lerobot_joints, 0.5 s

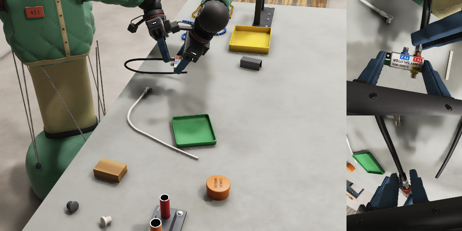R joints 116 -7 -103 104 -108 77 -135, 612 348 98, 62 9 -78, -75 36 -55, 20. L joints -39 129 28 104 147 -82 90, 654 378 99, -44 -35 -83, -86 42 28, 62. Torso joints 506. Camera 1733 27 700, -78 23 -58, 31 95 -3
{"right_j1.pos": 115.7, "right_j2.pos": -6.6, "right_j3.pos": -103.1, "right_j4.pos": 104.2, "right_j5.pos": -107.6, "right_j6.pos": 77.4, "right_j7.pos": -134.7, "right_grip.pos": 18, "left_j1.pos": -39.0, "left_j2.pos": 129.0, "left_j3.pos": 27.6, "left_j4.pos": 104.0, "left_j5.pos": 147.4, "left_j6.pos": -81.6, "left_j7.pos": 90.4, "left_grip.pos": 56, "t1.pos": 506.1}

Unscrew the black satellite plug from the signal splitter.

{"right_j1.pos": 93.9, "right_j2.pos": 5.2, "right_j3.pos": -85.8, "right_j4.pos": 95.4, "right_j5.pos": -74.6, "right_j6.pos": 66.0, "right_j7.pos": -152.1, "right_grip.pos": 18, "left_j1.pos": -39.0, "left_j2.pos": 128.9, "left_j3.pos": 27.5, "left_j4.pos": 104.0, "left_j5.pos": 147.3, "left_j6.pos": -81.7, "left_j7.pos": 90.3, "left_grip.pos": 48, "t1.pos": 506.1}
